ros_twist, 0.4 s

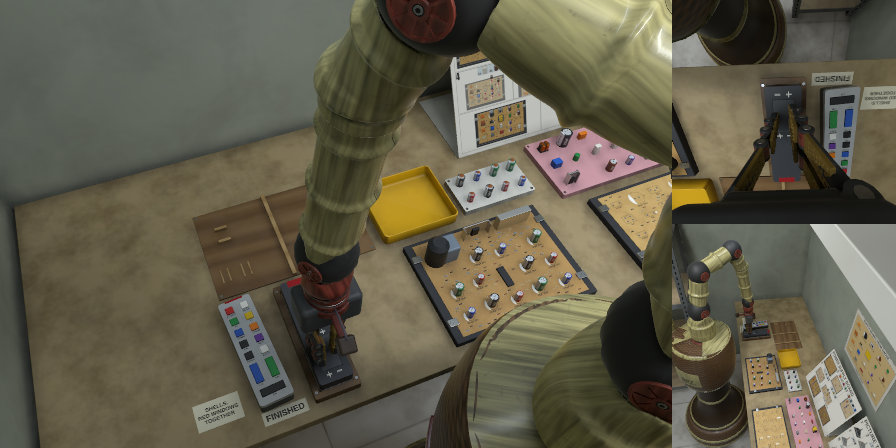R 376 -123 62, 0 0 -100, 83 56 0, 15. Base. Camera 290 287 957, 11 -59 -80, -98 -21 2

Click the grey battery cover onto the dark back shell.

twist: {linear: {x: -0.001, y: 0.001, z: -0.015}, angular: {x: 0.00, y: 0.00, z: 0.00}}
gripper: {position: 0.015}
cmd_vel: {linear: {x: 0.000, y: 0.000}, angular: {z: 0.000}}
